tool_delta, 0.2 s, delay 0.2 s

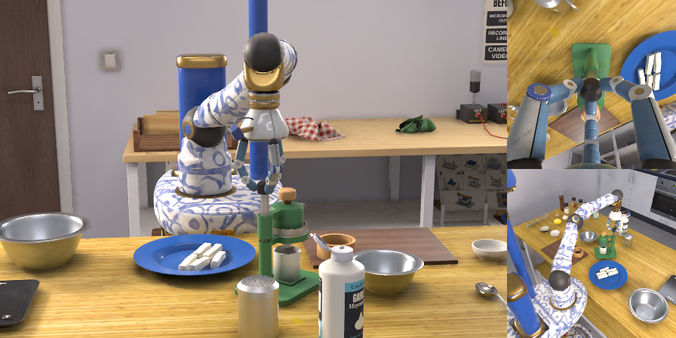R 17 408 1546, 0 100 -1, -41 1 91, 25, tips 0 -20 146, 17 10 146, -19 10 146. Base. Camera 641, 0 24 97, 100 1 0

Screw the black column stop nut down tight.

R501499499500500453506t500497499i503502499m497502500
